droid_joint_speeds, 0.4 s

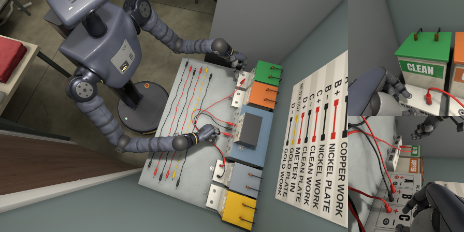R joints 36 24 -31 89 64 -43 -84, 674 -85 108, 81 13 -58, -3 98 19, 11, tips 15 29 125, 15 65 126, 7 44 74, -10 40 66, -21 39 59. L joints 26 18 -3 105 -1 -87 61, 626 320 108, 37 -22 -90, -63 -78 -7, 11, tips 15 -28 124, 15 -65 125, 6 -43 74, -10 -40 66, -21 -39 59. Torso joints 663. Base. Camera 573 -275 975, -17 20 -97, 88 48 -5

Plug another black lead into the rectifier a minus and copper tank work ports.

[-0.14, 0.06, 0.16, 0.32, -0.72, -0.13, 0.73, 0.89, 0.000, 0.000, 0.000, 0.000, 0.000, 0.000, 0.000, 0.000, 0.000, 0.000, 0.000, 0.000, 0.000, 0.000, 0.000, 0.14, 0.10, -0.32, 0.05, -0.15, -0.35, -0.30, 0.88, 0.000, 0.000, 0.000, 0.000, 0.000, 0.000, 0.000, 0.000, 0.000, 0.000, 0.000, 0.000, 0.000, 0.000, 0.000, 0.000, 0.000, 0.000, 0.000]
